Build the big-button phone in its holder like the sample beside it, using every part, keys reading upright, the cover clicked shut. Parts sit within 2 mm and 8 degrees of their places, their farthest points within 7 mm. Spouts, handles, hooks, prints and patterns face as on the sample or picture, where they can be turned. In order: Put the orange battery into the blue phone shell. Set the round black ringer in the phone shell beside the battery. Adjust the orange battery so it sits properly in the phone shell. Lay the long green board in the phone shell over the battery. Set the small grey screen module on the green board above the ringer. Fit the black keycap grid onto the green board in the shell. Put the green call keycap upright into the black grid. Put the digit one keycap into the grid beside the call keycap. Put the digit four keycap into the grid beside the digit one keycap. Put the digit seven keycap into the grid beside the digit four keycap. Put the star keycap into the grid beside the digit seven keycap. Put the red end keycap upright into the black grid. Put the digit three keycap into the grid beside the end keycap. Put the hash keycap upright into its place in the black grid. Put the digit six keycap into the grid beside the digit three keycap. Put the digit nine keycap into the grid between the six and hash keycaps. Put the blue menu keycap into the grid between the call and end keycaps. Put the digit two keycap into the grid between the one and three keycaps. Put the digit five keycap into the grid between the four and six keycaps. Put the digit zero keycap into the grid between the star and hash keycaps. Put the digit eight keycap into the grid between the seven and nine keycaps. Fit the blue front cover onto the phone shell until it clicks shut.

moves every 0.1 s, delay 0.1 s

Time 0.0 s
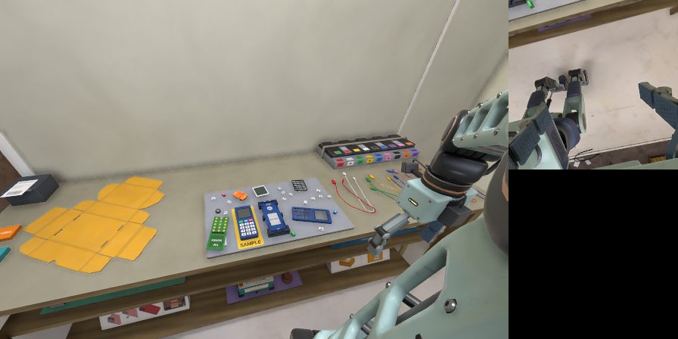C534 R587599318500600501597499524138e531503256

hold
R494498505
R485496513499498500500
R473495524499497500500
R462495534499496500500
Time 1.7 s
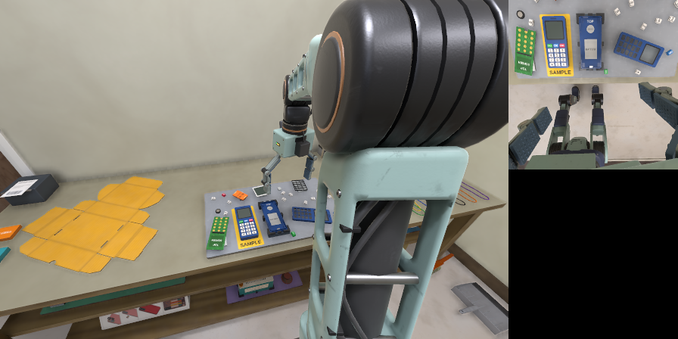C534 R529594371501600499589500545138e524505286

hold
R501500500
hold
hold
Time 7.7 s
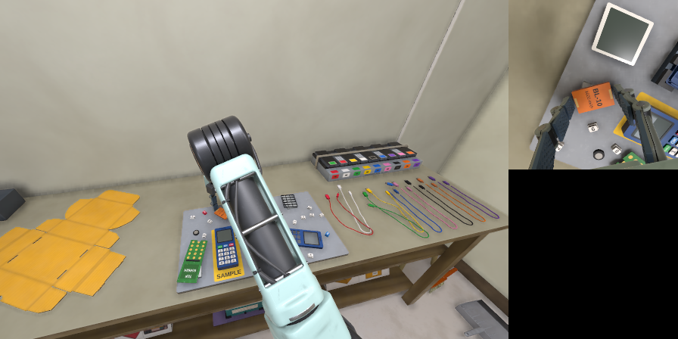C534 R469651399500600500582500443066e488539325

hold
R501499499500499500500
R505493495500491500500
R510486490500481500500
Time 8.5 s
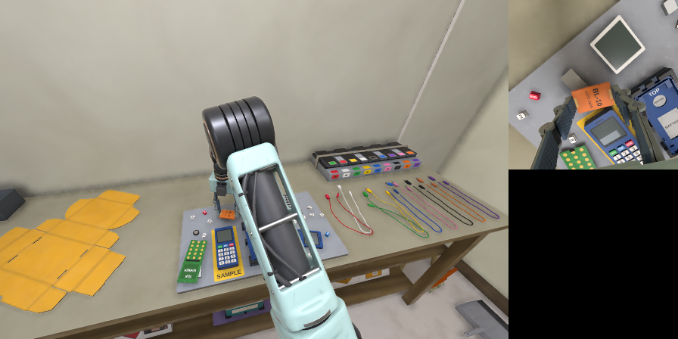C534 R477645391500600501600500493062e495529320

R525494474499453500500
R525496475500453500500
R525497474500452500500
R525498473499452500500
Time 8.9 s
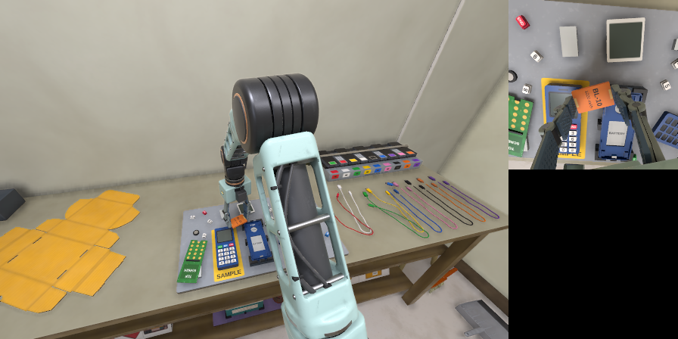C534 R488643379500600501580500560062e507520314

R525501475499453499500
R525504475500452500500
R524505475500454500500
R522506477499458500500
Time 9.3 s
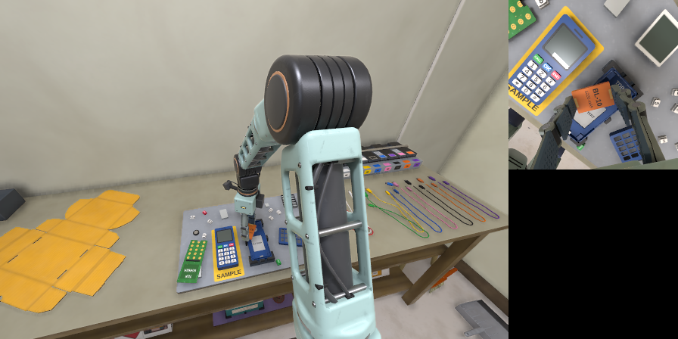C534 R499643368500600502521499598062e518514308

R516507483499469500500
R510506490500481500500
R505502495500491499500
hold
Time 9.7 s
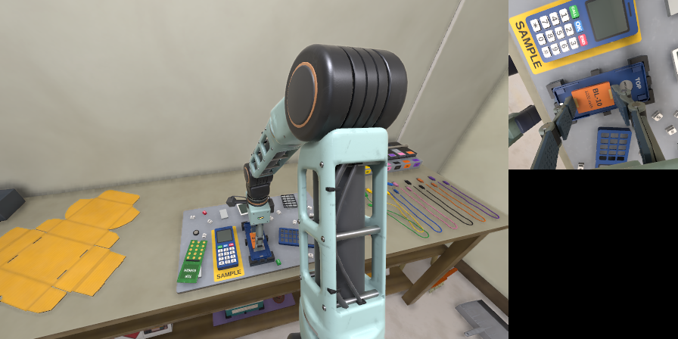C534 R505646362500600501482499598062e523512305

R500500500
hold
hold
R502501500
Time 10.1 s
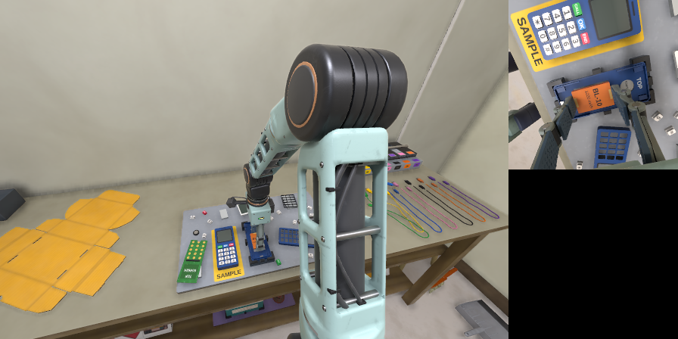C534 R505646361500600501480499598062e523512304

R503502501
R503503501500499501500
R501504500
R500505499500500500500
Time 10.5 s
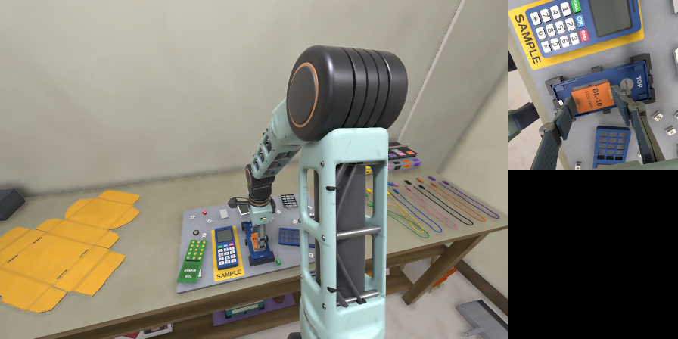C534 R506647362500600501479499598062e524512305

R499505500
R500504500
R500503500
hold
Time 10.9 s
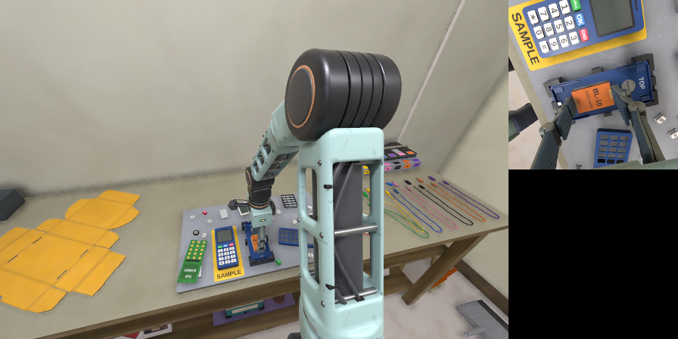C534 R506649362500600501479499598062e524513306

hold
R500501500499500500510
R500501500499500500506
hold
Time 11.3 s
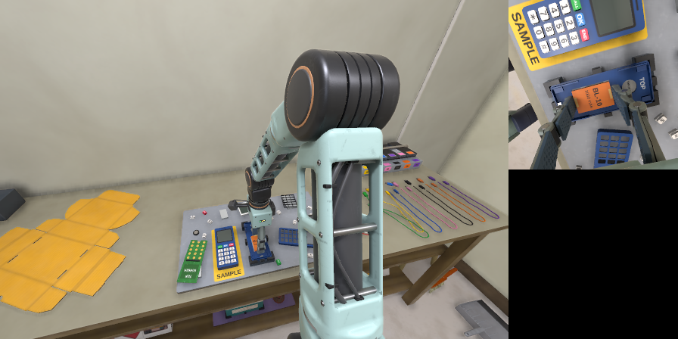C534 R506649362500600501479499598064e523513307

hold
R500498501
R500490501
R498482501500501500500
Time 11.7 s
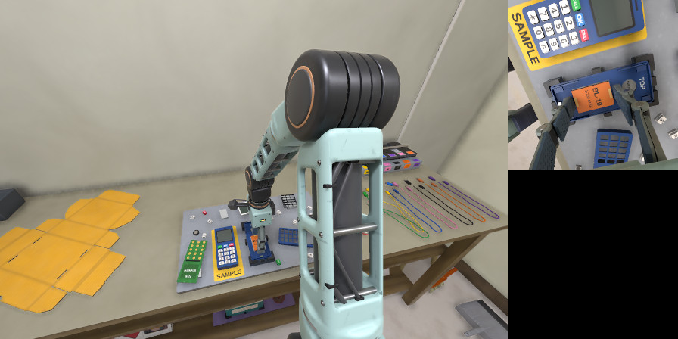C534 R506648362500600500479500598069e524513307

R489482502500507500500
R476485506500515500482
R460491510500525500500
R449495512500532500464
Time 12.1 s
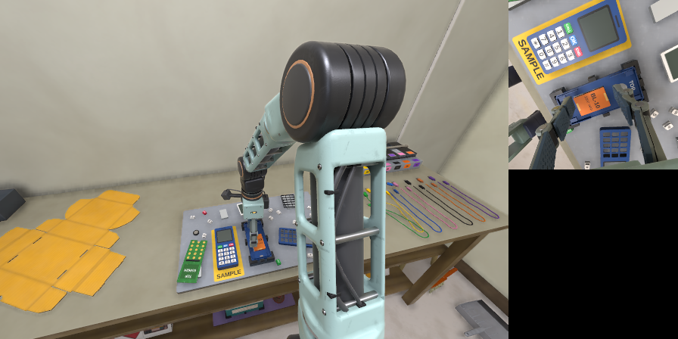C534 R501642363500600501490499600069e522512303

R443498513500536500500
R441501514500538500500
R441507515500538500500
R441513514501537500500e458522514
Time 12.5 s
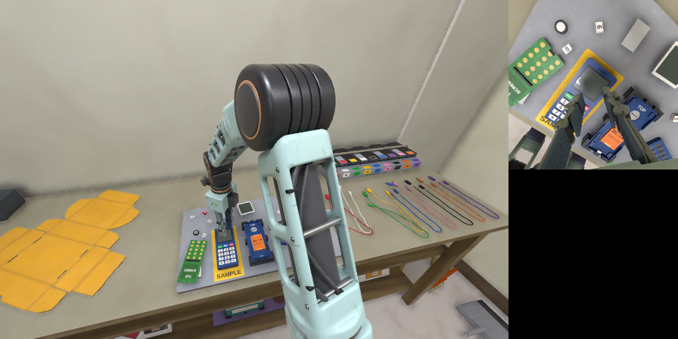C534 R474641370500600500548500588033e509516309

R443517513501536501500e457524512
R447518513501534501500
R462515510501526501500
R478511506501515501500
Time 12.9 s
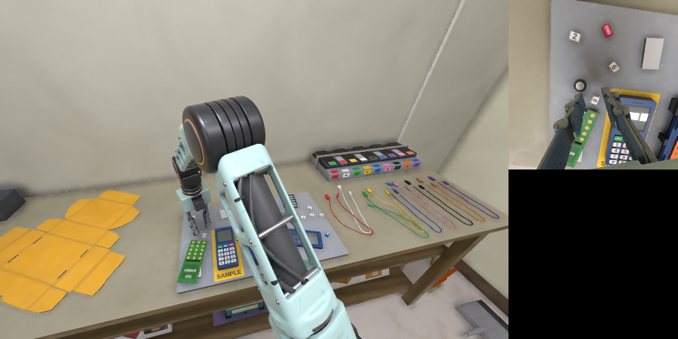C534 R452647375500600500582500557033e491527315

R491505503501507501500
hold
hold
R501500500
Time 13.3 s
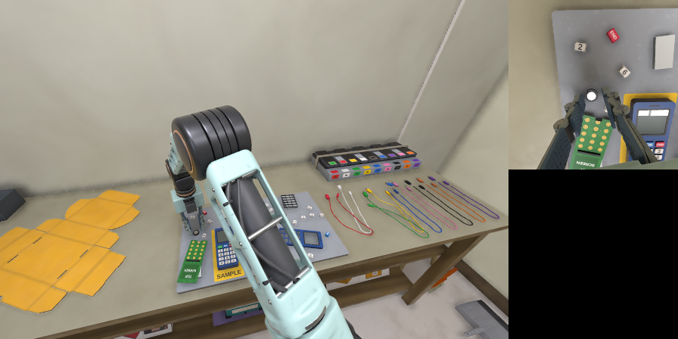C534 R446650377500600501590500544033e486531316

hold
R498501499500497500500
R497502498499495500500
R498505499
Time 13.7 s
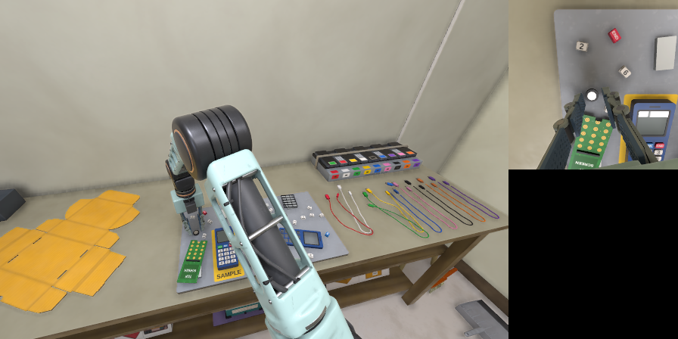C534 R446650377499600501588500547033e486531316

R500507500500499500500
R500507500
R500506499
hold
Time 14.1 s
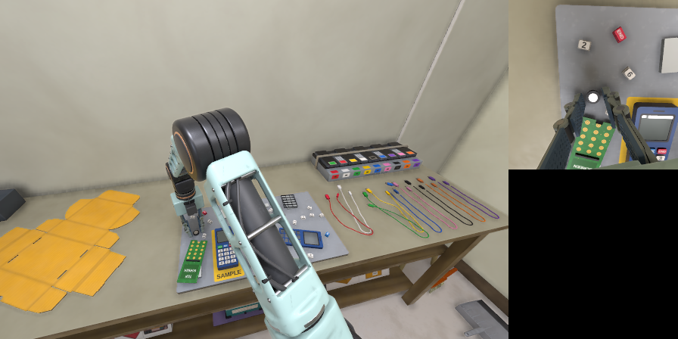C534 R445653377499600501587500549033e486532317

R500501500500500500487
hold
hold
hold
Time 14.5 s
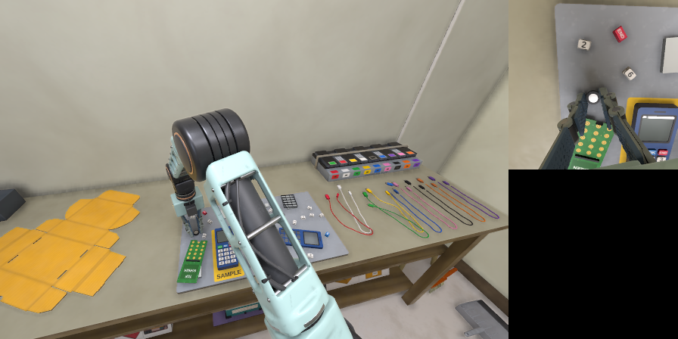C534 R445653376499600501587500549023e485533317

R502499500
R511489500500501500500
R522479501500503500500
R538477501500506500500
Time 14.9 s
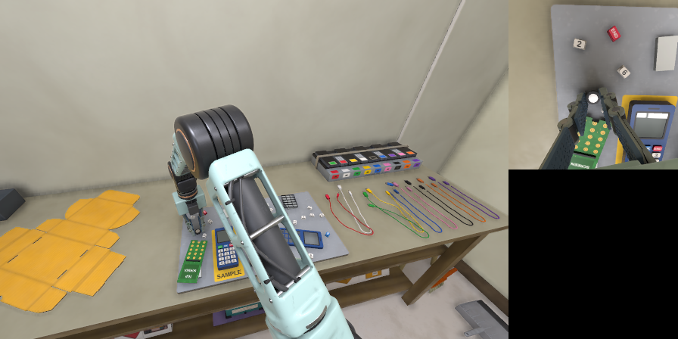C534 R449650376499600501588500548023e487531316

R549482501499508500500
R556487501499508500500
R556491501500508499500
R555495500500509499500
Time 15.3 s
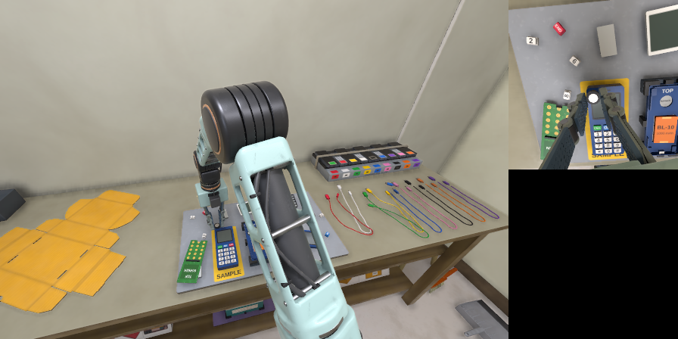C534 R470643376499600501593501537023e498522312

R555498500499509499500
R554503501500508499500
R551507501500507500500
R537509500500505500500
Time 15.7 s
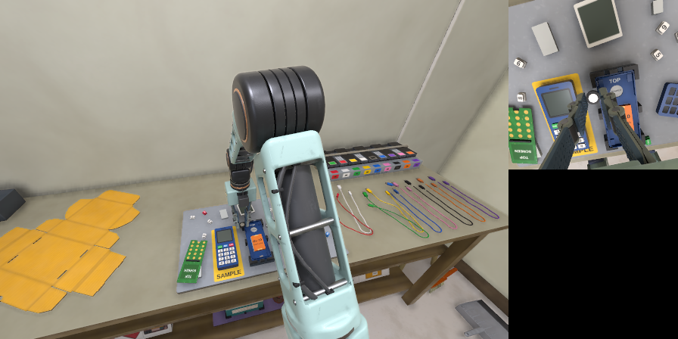C534 R494643376499600501597500525023e507518310

R523509500500504499500
R510506500
hold
hold
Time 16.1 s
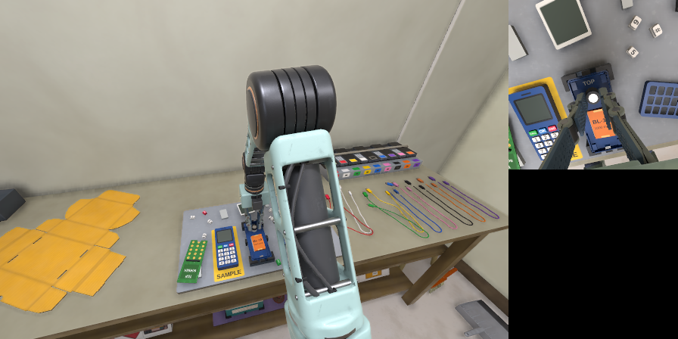C534 R503646376500600501598500521023e511518312

hold
hold
R499502501
R499505501500499501500
R499506501
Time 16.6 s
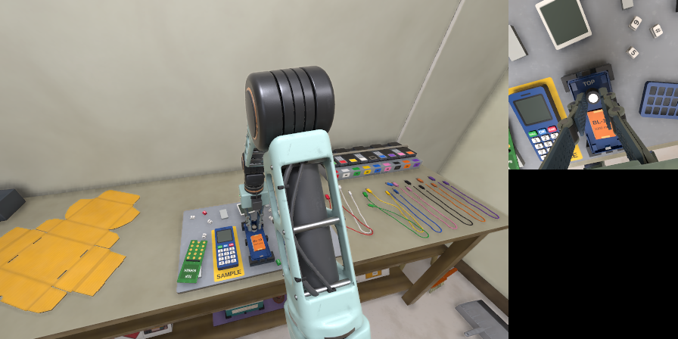C534 R503647376500600501598500521023e511518312

R500505500500500500500
R500504500
R500503500
R500502500
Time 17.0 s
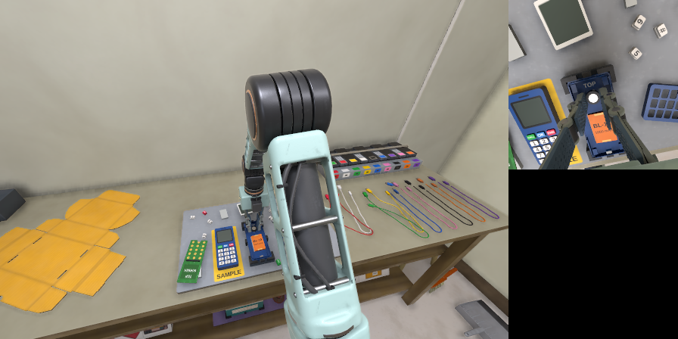C534 R502649376500600501598500521023e511519313

hold
hold
R500501500500500500510
R500501500500500500506
hold
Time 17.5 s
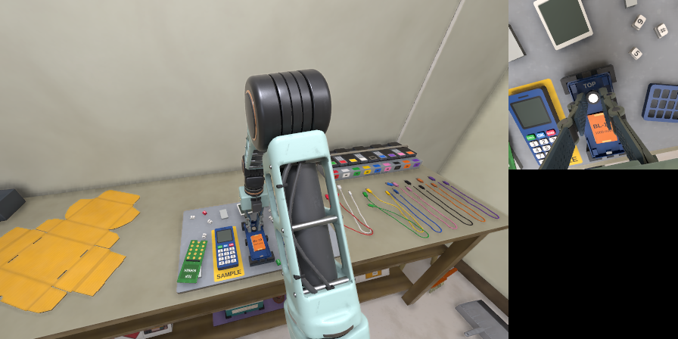C534 R502649377500600501598500521026e511519314

hold
R500496500
R500487500
R500481499500495500500
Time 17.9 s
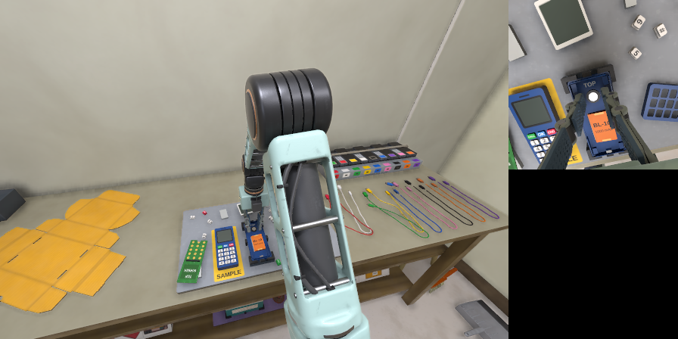C534 R502648376500600501598500521029e511519313

R501482496500487500500
R502487493500477500520
R503491489500466500500
R503495486499459500539
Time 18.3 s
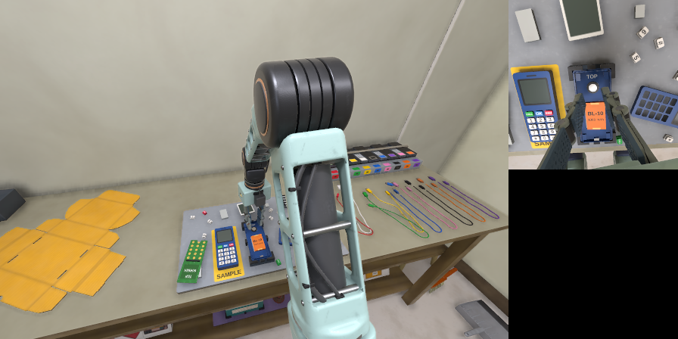C534 R503641374500600501589500546035e514515308

R504497485499456500500
R504500485500455500500
R504505485500455500500
R503509485500456500500
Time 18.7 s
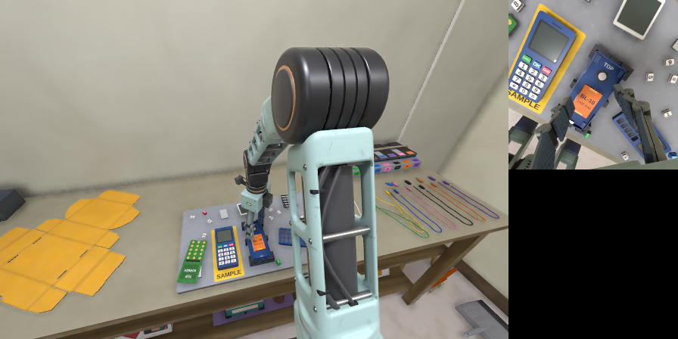C534 R505640368500600501542499591070e519512304

R503512486499457500500
R503513488500464500500
R502511492500476500500
R500507496500487500500
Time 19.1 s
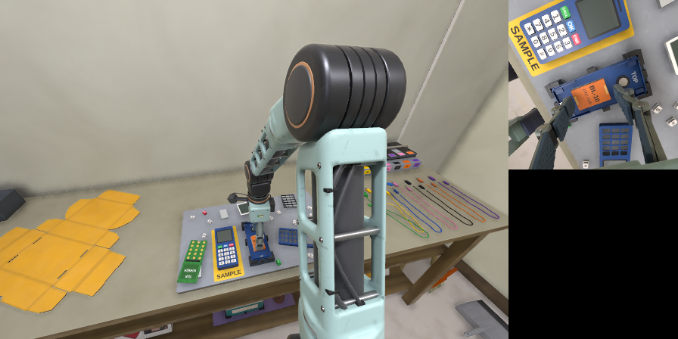C534 R506645362500600501486499599070e523512304

R500503499
hold
hold
R501503500
R501506500
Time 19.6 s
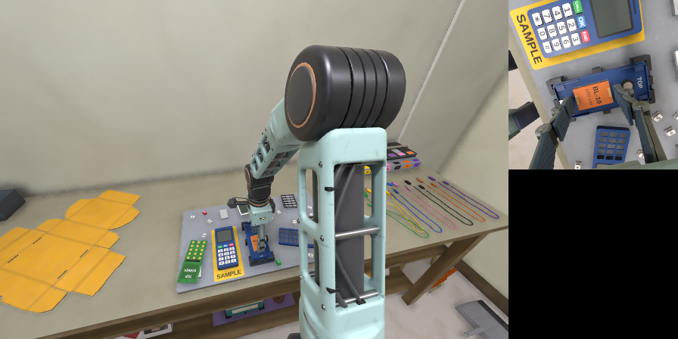C534 R506647362500600501478499598070e523512305

R501507500
R500505500
hold
R500501500
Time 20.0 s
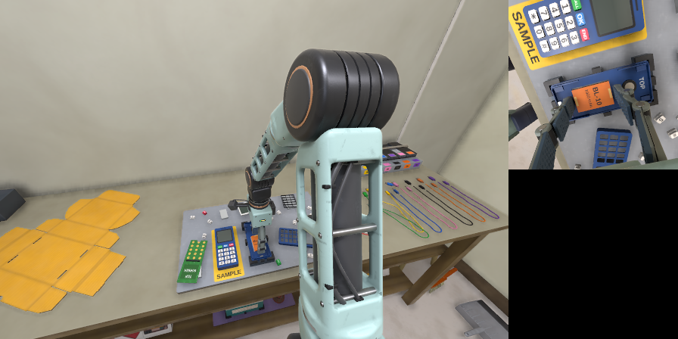C534 R506649362500600501479499598070e523513307

R500500500500500500489
hold
hold
hold
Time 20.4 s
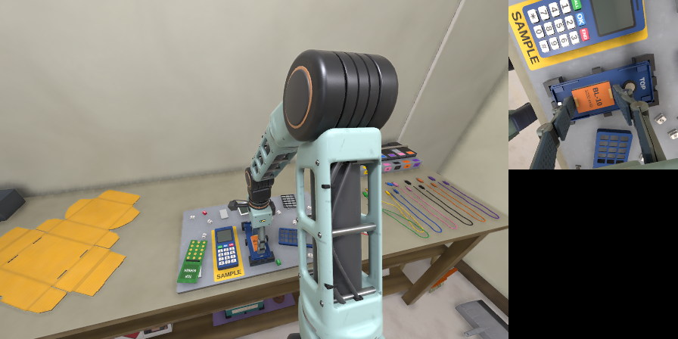C534 R506649362500600501479499598067e523513307

hold
R499500500
hold
R499500499
R499500499500500500510
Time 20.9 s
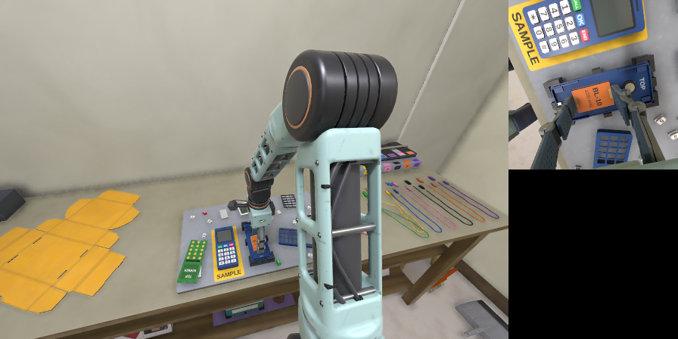C534 R506649362500600501479499598062e523513307

R500500500500500500506
hold
hold
hold
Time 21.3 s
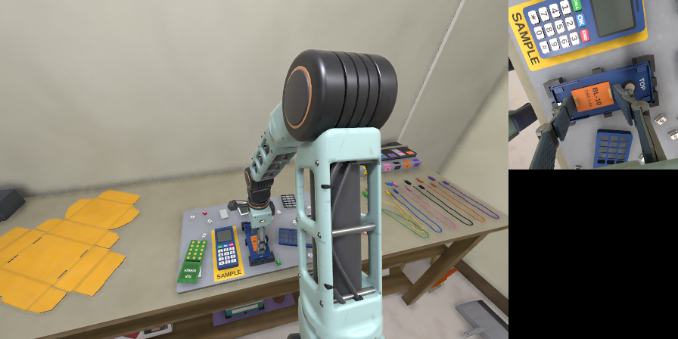C534 R506649361500600501479499598069e523513307

hold
R500491500
R498483499500499500500
R490482497500493500500
R478486495500485500503
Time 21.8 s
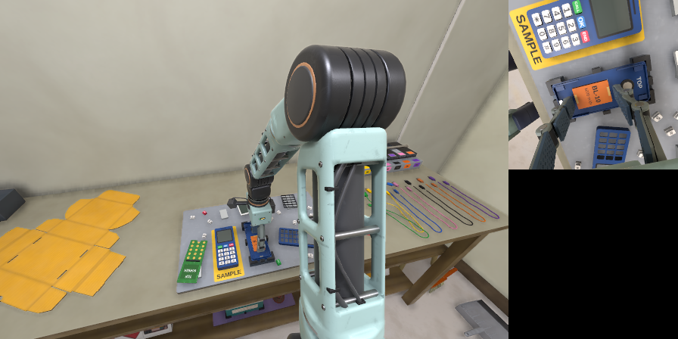C534 R506647361500600501478499598069e523512304

R464491491500476500500
R452494487500468500500
R447497486500464500500e484503502
R445501486500463500500
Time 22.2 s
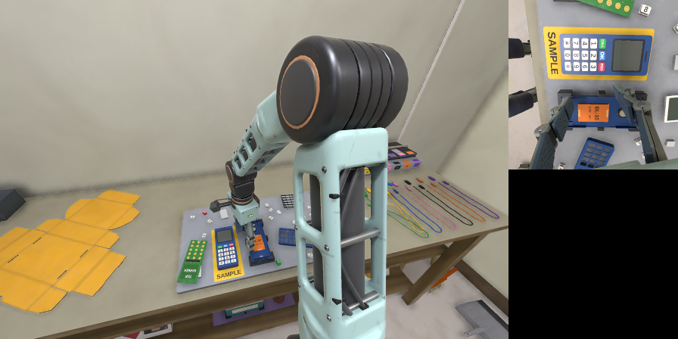C534 R491641358500600501447499585072e520511301

R445506485499463500500
R446510485499463501500
R447514486500464501500
R452516487500467501500
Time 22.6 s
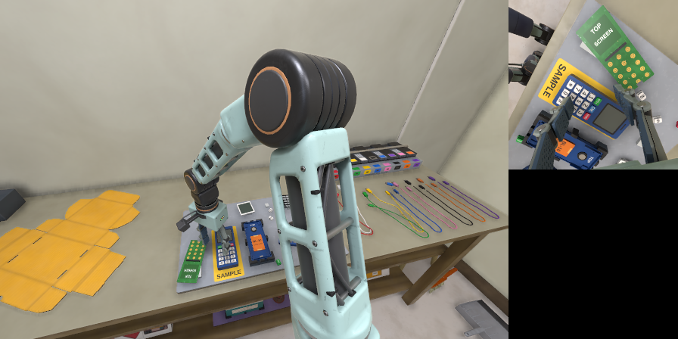C534 R467643352501600501409500542072e512514306

R464514490500476501500
R478510494500486501500
R490505498500493501500
hold
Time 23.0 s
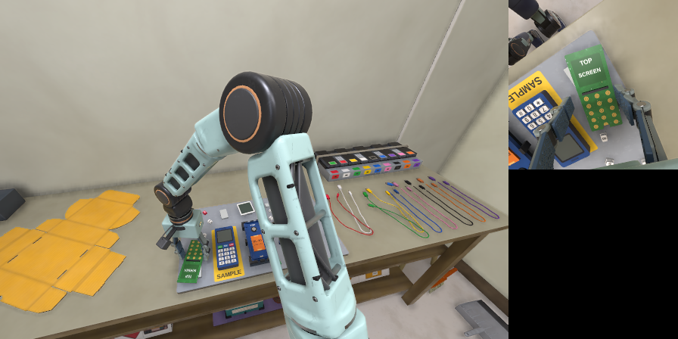C534 R451649348501600501400500506072e505520313

hold
hold
R501504500
R501508500501501500500
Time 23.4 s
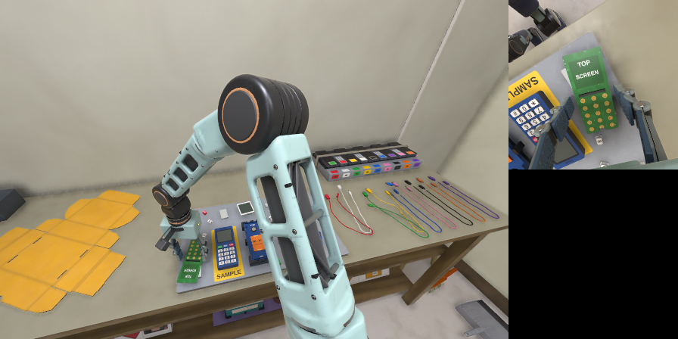C534 R450649348500600501400500504072e504521314

R501509500
R501506499
R500503499
R500501500500500500486
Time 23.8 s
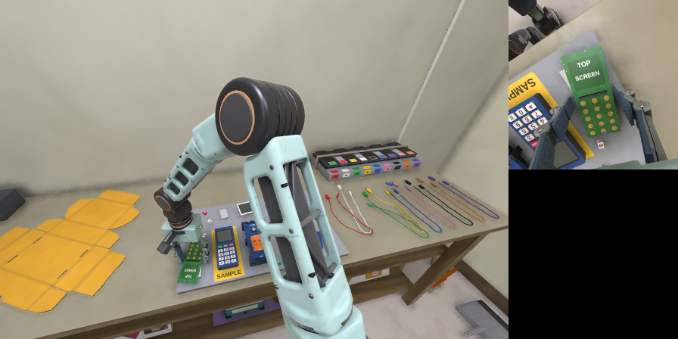C534 R450652348500600501400500505072e503522314

hold
hold
hold
R499499500
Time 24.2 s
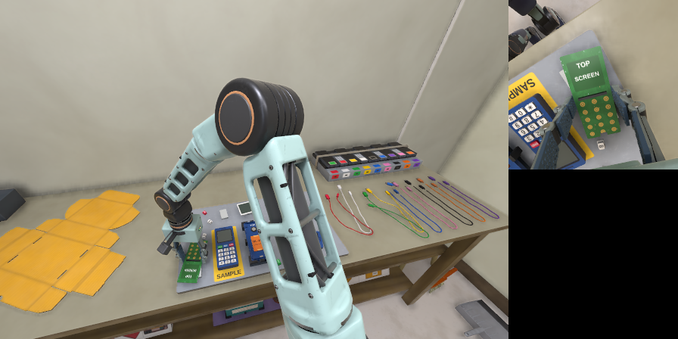C534 R450653348500600501400500505062e503522315

R499494500
R501488500500501500500
R507486502500509500500
R513487505500520500500
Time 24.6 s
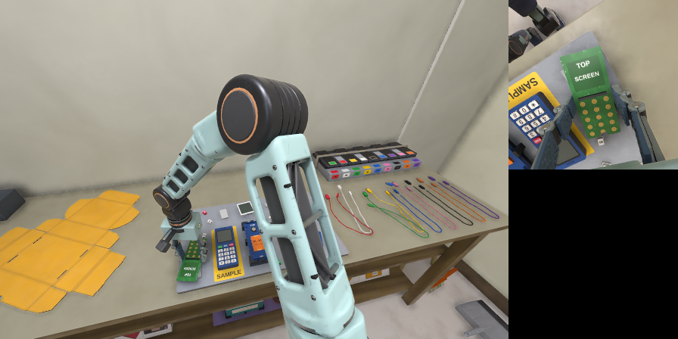C534 R450650348500600502400500505062e504521313

R522489508500533500500
R529491510500543500500
R532493511500548500500
R532494512500549500500
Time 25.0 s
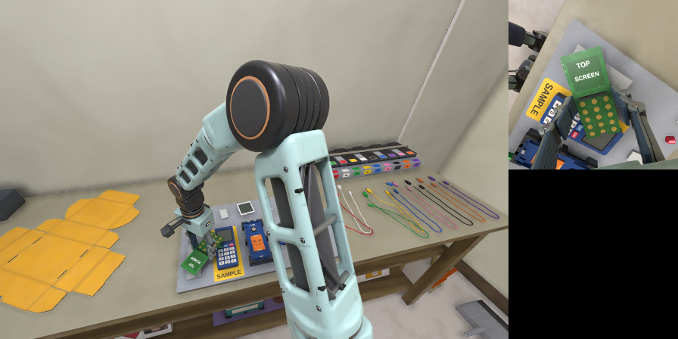C534 R459645351500600502413499549062e508516308

R532496511500549499500
R533496512500549499500
R533498511500549500500
R533499511500550500500
